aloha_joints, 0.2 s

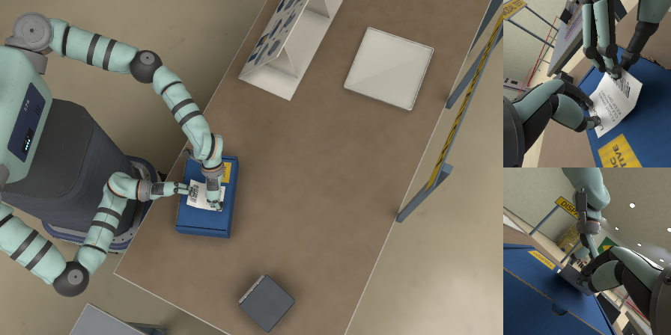R joints 61 40 -83 113 1 -97 135, 528 -53 897, 71 14 -69, 70 1 72, 0, tips 14 34 104, 18 43 105, 4 44 104. L joints 80 19 -65 52 106 -60 -27, 609 -47 873, 14 3 -99, -18 98 0, 22, tips 13 -22 104, 17 -56 105, 3 -56 105. Torso joints 240. Base. Camera 879 -392 2422, -12 28 -95, 98 21 -6
[1.392, 0.333, -1.126, 0.901, 1.858, -1.041, -0.472, 0.27, 0.013, -0.022, 0.104, 0.017, -0.056, 0.105, 0.003, -0.056, 0.105, 1.056, 0.704, -1.451, 1.976, 0.011, -1.687, 2.364, 0.00, 0.014, 0.034, 0.104, 0.018, 0.043, 0.105, 0.004, 0.044, 0.104, 0.240, 0.000, 0.000, 0.000]

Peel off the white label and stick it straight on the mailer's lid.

[1.389, 0.328, -1.127, 0.891, 1.858, -1.042, -0.480, 0.28, 0.013, -0.022, 0.104, 0.018, -0.057, 0.105, 0.003, -0.057, 0.105, 1.057, 0.703, -1.451, 1.973, 0.010, -1.684, 2.364, 0.00, 0.014, 0.040, 0.102, 0.018, 0.039, 0.103, 0.004, 0.042, 0.103, 0.239, 0.000, 0.000, 0.000]
